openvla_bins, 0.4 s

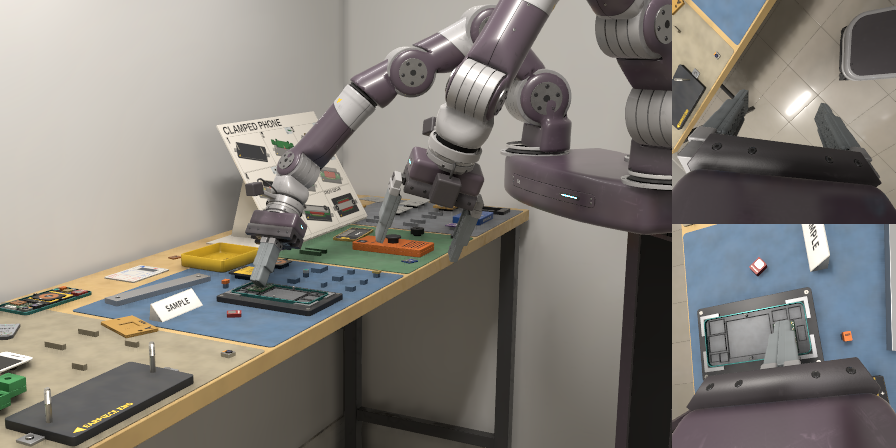R -135 95 1657, -29 88 -38, -88 -9 47, 0. L 112 22 1269, -29 85 45, 96 25 13, 94. Base. Camera 455, 0 -98 -20

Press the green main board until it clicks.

129 133 128 128 128 128 0 129 128 128 128 128 128 255 128 128 128
